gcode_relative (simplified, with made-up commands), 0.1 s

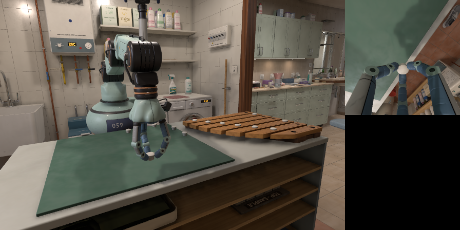R 713 -39 81, 3 -1 -100, 100 -1 3, 21, tips 0 -18 146, 17 10 146, -15 9 147. Base. Camera 1193 -195 294, -88 42 -21, 43 90 -3

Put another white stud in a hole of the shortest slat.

G91 G1 X0.0 Y0.0 Z0.0 A0.0 B0.0 C0.0 S5.8
M100 (base) 0.0 6.3 0.0
